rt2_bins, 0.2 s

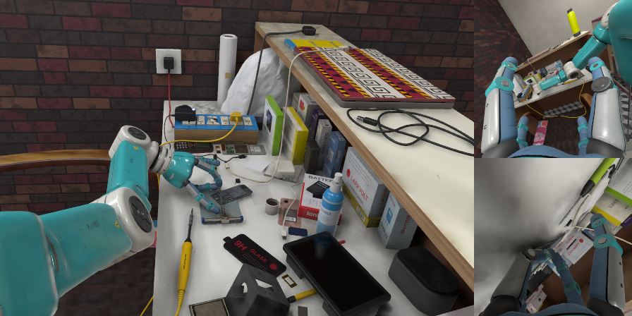R 589 -532 26, 0 -87 -48, -19 -48 86, 0, tips 0 -5 121, 75 0 122, 0 5 122, -78 0 121. L 337 63 326, 8 -99 -7, -95 -10 31, 126, tips 0 73 123, 73 0 123, 0 -73 123, -73 0 123. Camera -131 -443 528, 85 -16 -51, -14 -99 7

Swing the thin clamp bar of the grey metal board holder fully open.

0 128 128 129 124 125 127 255 128 128 128 128 128 128 128 128 128 128 128 128 128 128 128 128 128 128 0 128 128 128 128 128 128 128 128 128 128 128 128
